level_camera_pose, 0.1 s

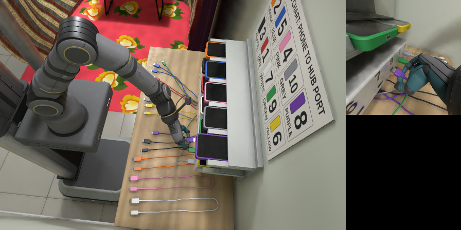R 92 769 289, 59 81 -5, -9 0 -100, 6, tips 16 25 91, 15 49 91, 5 37 53. Base. Camera 832, 4 89 46, 100 -4 0
R523692322559581495491500400006t500500500i500500500m500500500 B500500500

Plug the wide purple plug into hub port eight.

R524692322559581495491500400000t501512495i502489494
